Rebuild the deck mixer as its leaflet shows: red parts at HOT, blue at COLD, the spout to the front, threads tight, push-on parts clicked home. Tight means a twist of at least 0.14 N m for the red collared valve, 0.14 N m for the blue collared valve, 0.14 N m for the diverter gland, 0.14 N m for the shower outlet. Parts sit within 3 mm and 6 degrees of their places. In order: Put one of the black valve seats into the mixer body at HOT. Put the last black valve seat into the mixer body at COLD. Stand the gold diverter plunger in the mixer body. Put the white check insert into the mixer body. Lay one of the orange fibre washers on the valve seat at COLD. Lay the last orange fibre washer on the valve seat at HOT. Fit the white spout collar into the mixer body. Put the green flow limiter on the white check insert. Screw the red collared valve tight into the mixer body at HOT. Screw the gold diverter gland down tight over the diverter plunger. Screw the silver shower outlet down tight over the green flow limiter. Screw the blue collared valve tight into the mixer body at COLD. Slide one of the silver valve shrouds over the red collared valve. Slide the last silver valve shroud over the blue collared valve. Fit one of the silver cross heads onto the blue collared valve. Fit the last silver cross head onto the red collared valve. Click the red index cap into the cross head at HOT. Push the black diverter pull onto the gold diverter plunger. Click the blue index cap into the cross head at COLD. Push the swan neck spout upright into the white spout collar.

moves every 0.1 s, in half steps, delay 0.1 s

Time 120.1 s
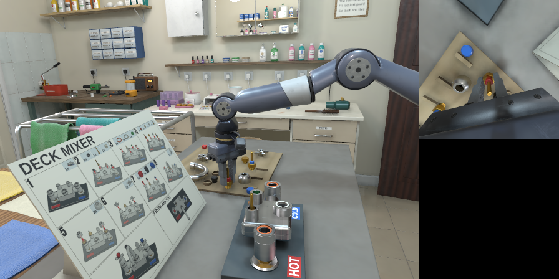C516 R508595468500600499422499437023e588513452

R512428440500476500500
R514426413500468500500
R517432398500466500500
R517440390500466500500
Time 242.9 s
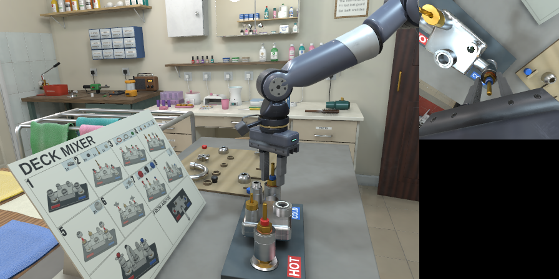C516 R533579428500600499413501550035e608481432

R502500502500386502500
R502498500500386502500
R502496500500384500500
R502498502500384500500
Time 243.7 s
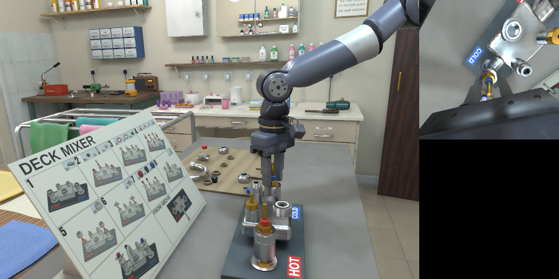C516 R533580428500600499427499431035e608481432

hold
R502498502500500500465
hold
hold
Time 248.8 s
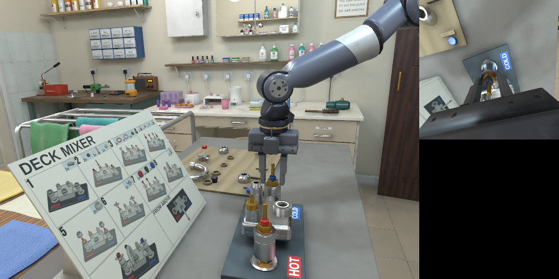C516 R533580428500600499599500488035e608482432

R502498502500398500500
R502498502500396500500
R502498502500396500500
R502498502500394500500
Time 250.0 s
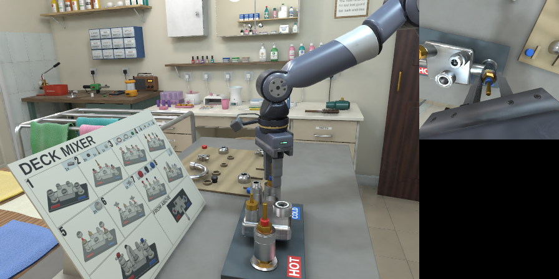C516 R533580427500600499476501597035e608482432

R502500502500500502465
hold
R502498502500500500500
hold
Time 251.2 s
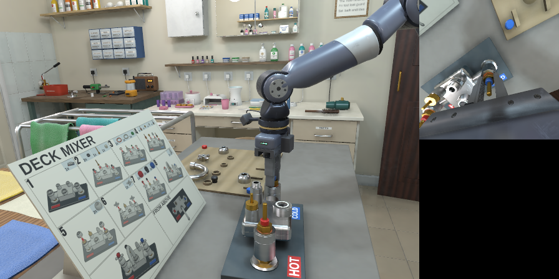C516 R533580427500600499568500573023e608482432

R502496502498602500500
R502496502498602500500
R502496502500600500500
R502496502500602500500
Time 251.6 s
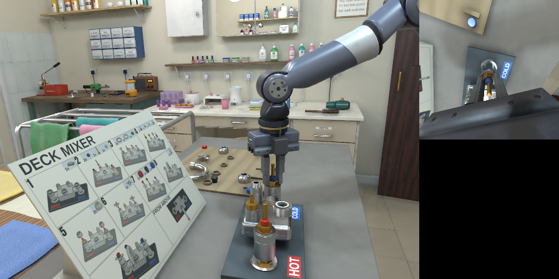C516 R533580427500600499600500505023e608482432

R502496502498600500500
R502496502500600500500
R502496502500596500500
R502496502500560502500
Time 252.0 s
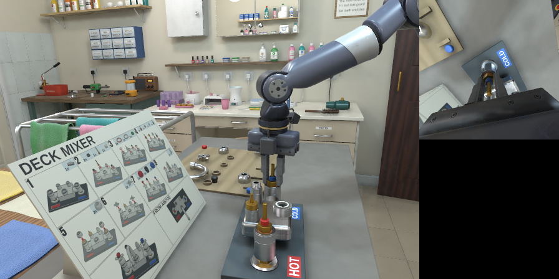C516 R533580427500600499577499436023e608482432

hold
R502496502500508500500
hold
hold
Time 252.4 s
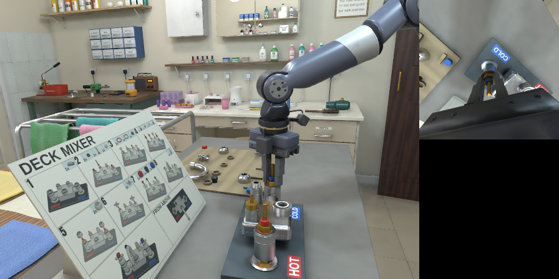C516 R533580427500600500566499425023e608482432

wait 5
R502496502498506500510
R502496502498506500508
hold
R502498502
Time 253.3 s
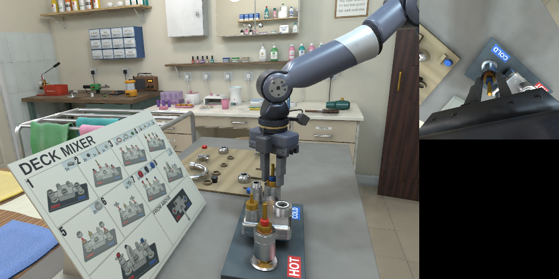C516 R533580428500600499565499424031e608482432

hold
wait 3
R502500500
hold
hold
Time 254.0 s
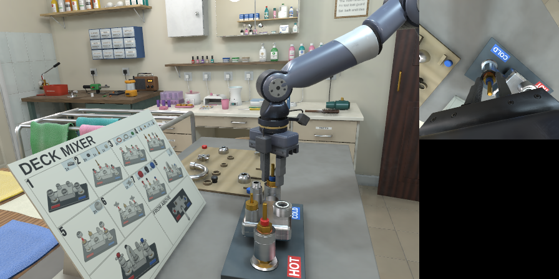C516 R533580427500600499564499423031e608482432

hold
R504478501500500500521
R502452502500496500500
R500428510500476502500
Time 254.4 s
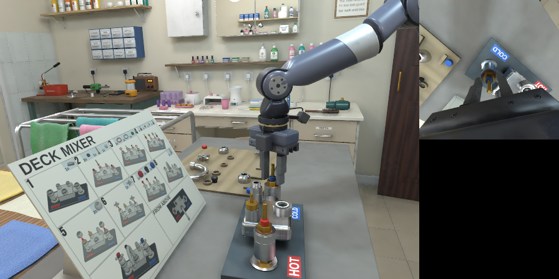C516 R533575427500600499565499424044e609480432

R499422523500450502500
R492434547500430500500
R486460568500420498500
R483490581500416500500
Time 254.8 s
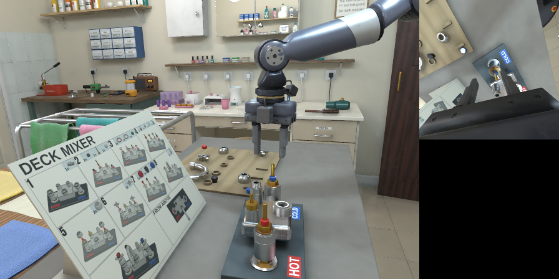C516 R531562437500600499593500463052e612478437

R483514583500414500500
R483530583502412500500
R482538580502414502500
R484544577500414502500
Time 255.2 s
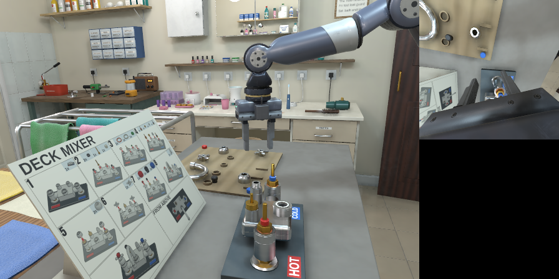C516 R527568455500600499596500528052e607483445

R485548573500414500500
R485552571500414500500
R486556568500414502500
R487560564500416502500
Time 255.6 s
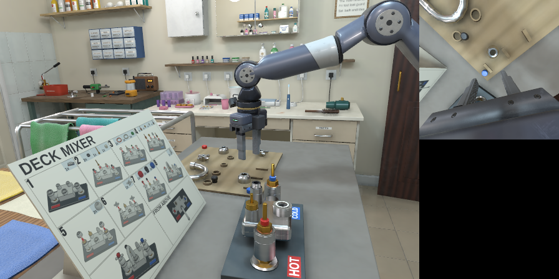C516 R523579470500600499560501580052e601492453

R489562554502422500500
R495554532502452500500
R499540513500484502500
R503520503
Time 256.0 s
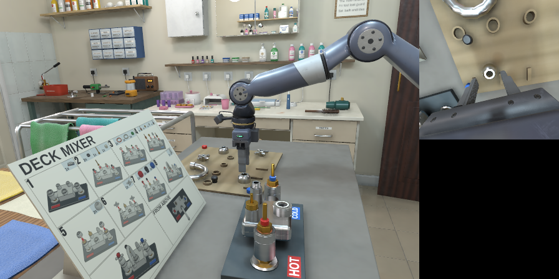C516 R521591478500600499527501596052e596500457

hold
hold
R502498500
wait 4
R502512500
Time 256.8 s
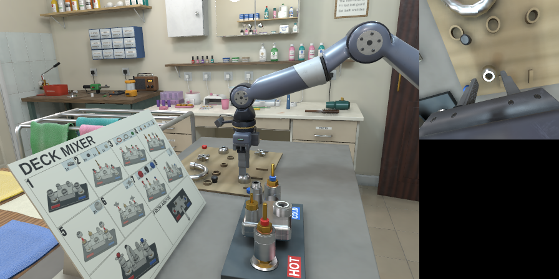C516 R521592478500600499527501596052e596500457

R502526500
R502530500
R500526500
R502520500
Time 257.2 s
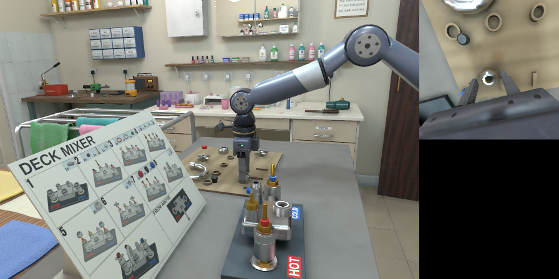C516 R521598478500600499527501596052e595503458

R502514500
hold
hold
hold
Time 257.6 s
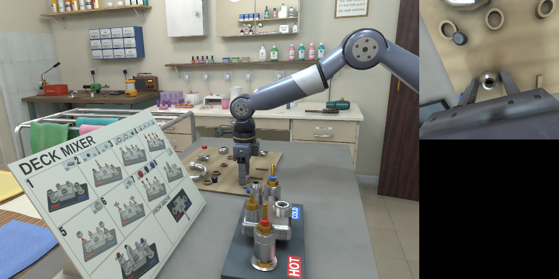C516 R521600478500600499527501596052e594504458

hold
R502498502500500500494
hold
R502498500500500500494
hold
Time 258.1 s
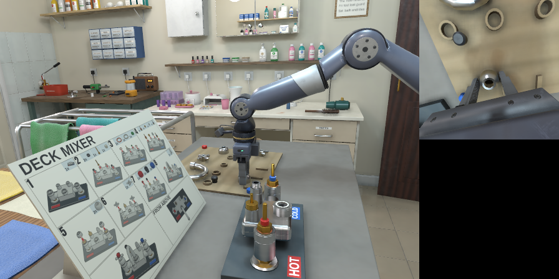C516 R521600478500600499527501596042e594504458

R502498500500500500494
hold
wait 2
R500498502500500500494
hold
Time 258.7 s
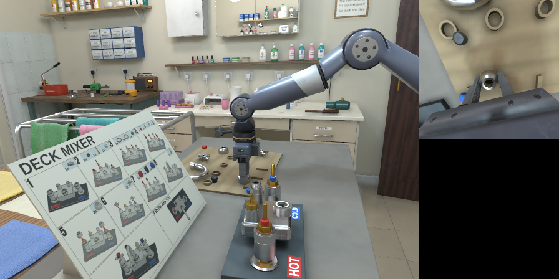C516 R521600478500600499527501596039e594504458

hold
hold
R504478499
R503454493
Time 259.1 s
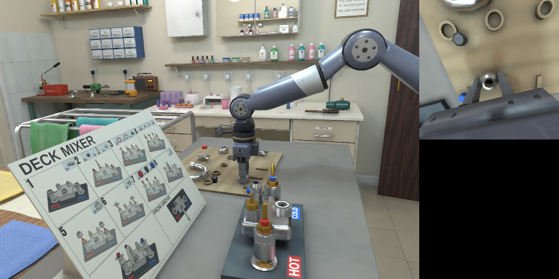C516 R521599478500600499527501596039e594503458

R502436463
R501428430
R500428406500498500500
R501436393
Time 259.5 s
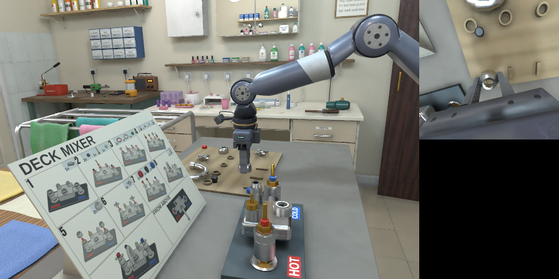C516 R521584465500600499526501596039e598494450

R502442387
R502446385
R501450381
R500454379500498500500
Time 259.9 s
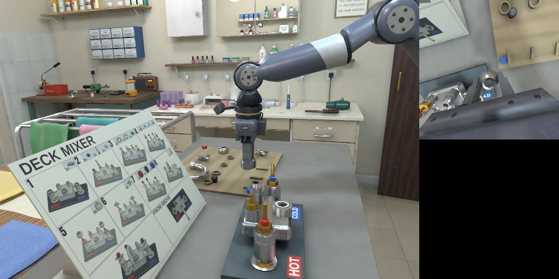C516 R521573439500600499526501597039e602488438

R501456381
R503460381
R502462377
R502466375498498500500
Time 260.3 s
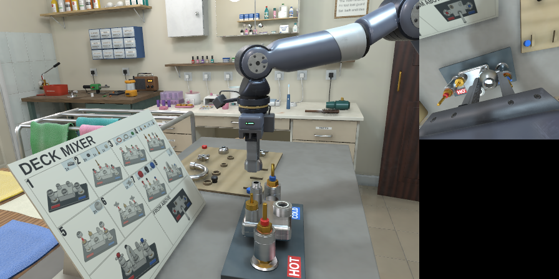C516 R521564412500600500525500597039e603488425

R500472379
R500478379
R501490393
R502504414
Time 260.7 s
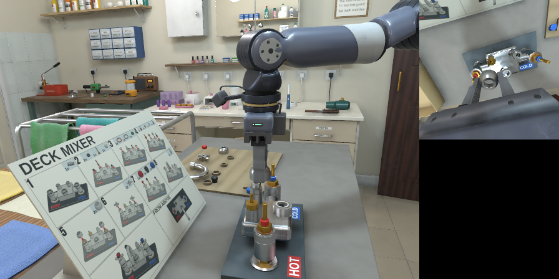C516 R520560386500600500524500597039e601494413

R503520448
R504528479
R503518495
hold
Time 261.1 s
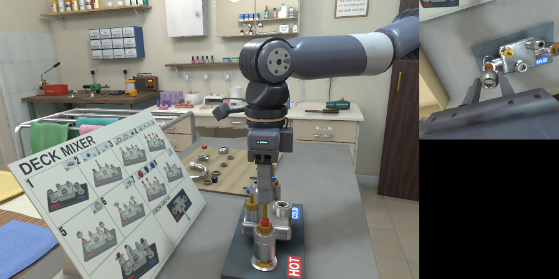C516 R521565379500600499524501597039e599498409

R502498502
hold
hold
hold
hold
R502498502
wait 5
R502512502
R504528501
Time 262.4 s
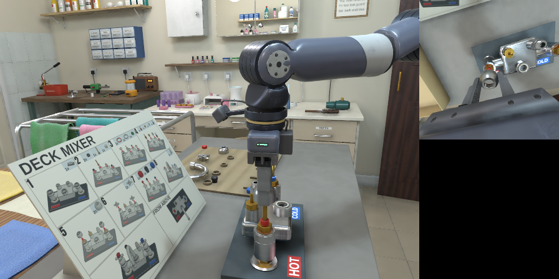C516 R520566379500600499524501597039e599498409

R504548501
R502558502
R502550502
R502530502
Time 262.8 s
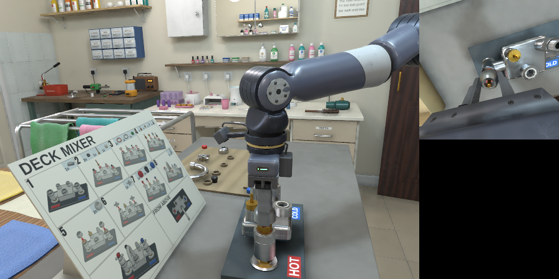C516 R521578379500600499524501597039e598500409

R504518501
R502510500
R502504500
hold
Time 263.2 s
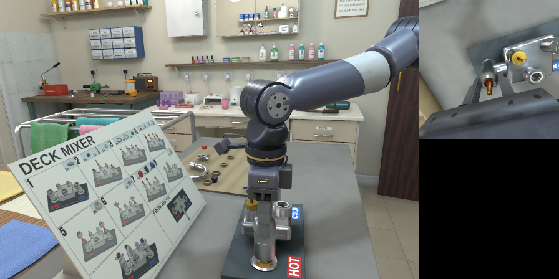C516 R521580379500600499525501597039e598501408

hold
R502498502500498500510
R502498502500500500509
hold
R502498502
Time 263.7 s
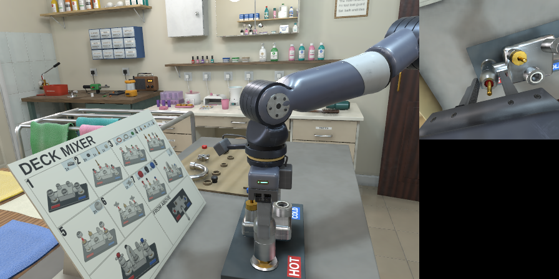C516 R521580379500600499525501597048e598501408

hold
hold
R502474502500500500504
R503446505
R500414520501502504500
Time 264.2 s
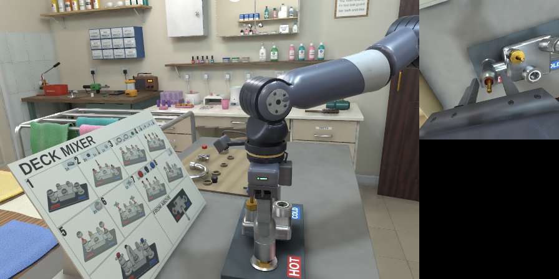C516 R521573380500600499525501597052e598499409

R499398543501504506500
R496404577502506510500
R492426606503506512500
R492448623504506511500
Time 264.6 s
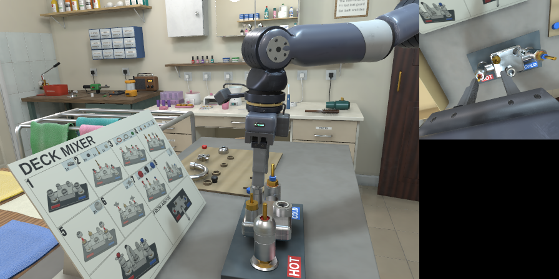C516 R519554398492600501529501596052e604488417

R491464631504508511500
R492480635504508511500
R493488637504508511500
R492496633504508509500
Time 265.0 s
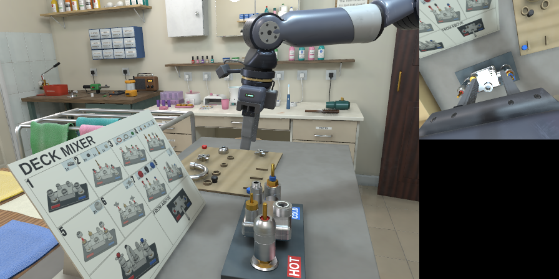C516 R517551423485599504533501594052e609481429

R490502635504508511500
R493508637504508511500
R493510637504508511500
R492514635506508511500
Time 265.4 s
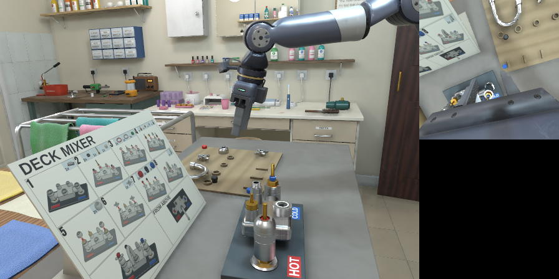C516 R514553456477597509540501592052e610480441

R492518635506508511500
R492520633504506511500
R492524633504508511500
R491526631506508511500
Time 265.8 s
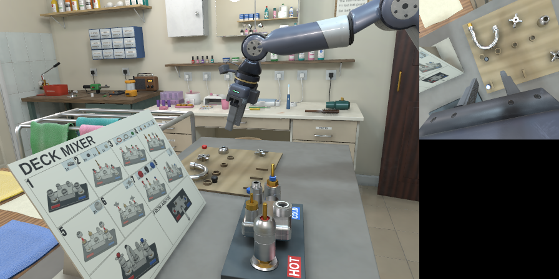C516 R512557482471595513544502590052e609483453

R491530631506508511500
R493532628506508511500
R493536628506508511500
R493540628506508511500
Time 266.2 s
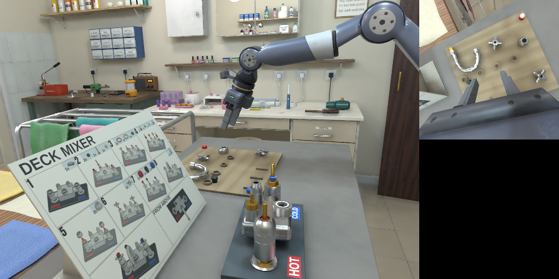C516 R509565511465592519549501587052e605492466

R492546624506508511500
R492552623508508510500
R491558619508508510500
R493566602506506511500
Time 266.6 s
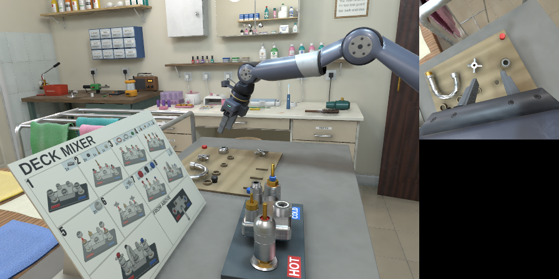C516 R507576538459588525554501584052e602507479

R495572583506506509500
R498564547
R497548515
R500524500500500502500
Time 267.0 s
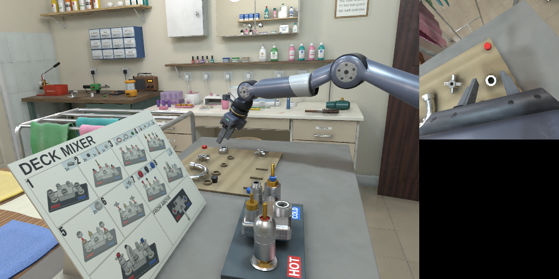C516 R506591549457586529556501583052e600521486

hold
hold
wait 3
R502498498
R500498498
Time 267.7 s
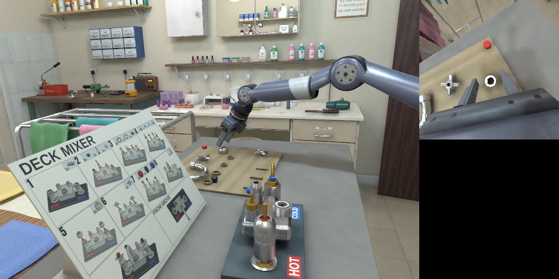C516 R506591549456585529556501583052e600521486

R500498498
hold
hold
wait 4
R504512499500500498500
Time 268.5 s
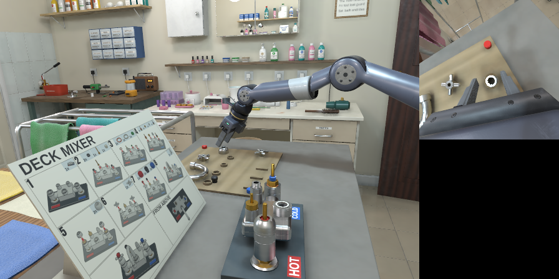C516 R506591549456585529556501583052e600521486

R504526499497500497500
R502530500
R502526500
R502518500
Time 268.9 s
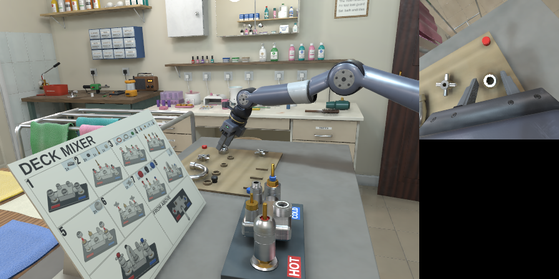C516 R506597549458586527556501583052e599526486

R502512500
hold
hold
hold
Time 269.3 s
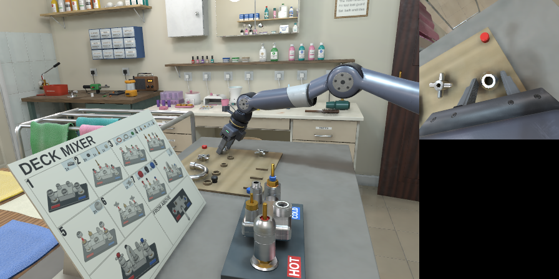C516 R506599549458586527556501583052e599527487

R502498500500500500494
hold
R502500498500500500494
hold
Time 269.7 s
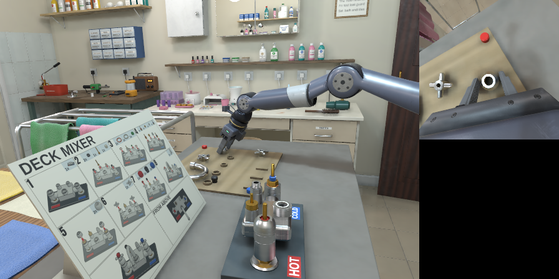C516 R506599549458586527556501583041e599527487

R502498498500500500494
hold
R502498500500500500494
hold
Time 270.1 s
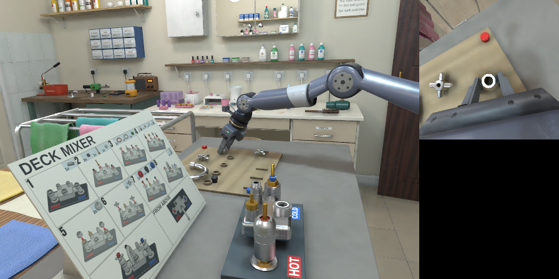C516 R506599549458586527556501583040e599527486

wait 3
R502478500
R503456493
R507434468
R515426437
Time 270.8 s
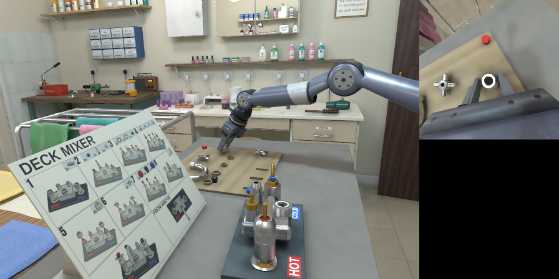C516 R507593548458586527556501583040e600519484

R519428410500498500500
R524436393
R525446388500498498500
R526450386
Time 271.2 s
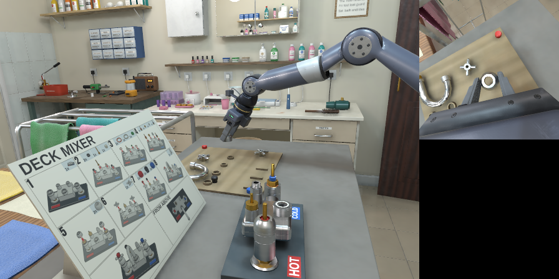C516 R511579528457586527556501583040e606495471

R526456384500498498500
R526456384
R526460384498498500500
R526462382498498500500
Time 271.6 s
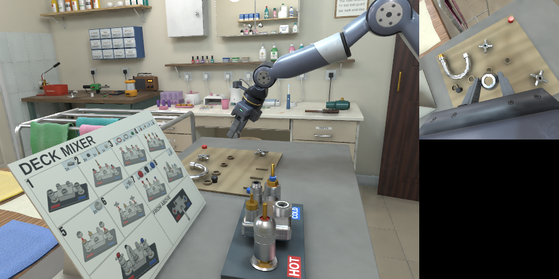C516 R516569503458586527555500584040e613480457

R526466382
R526468382500498498500
R527470380
R527472380500498500500
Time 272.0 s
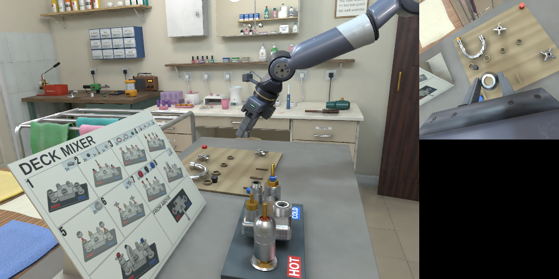C516 R522562477458587526553500584040e621471445

R525474380
R525478380498498500500
R527486380
R526494382
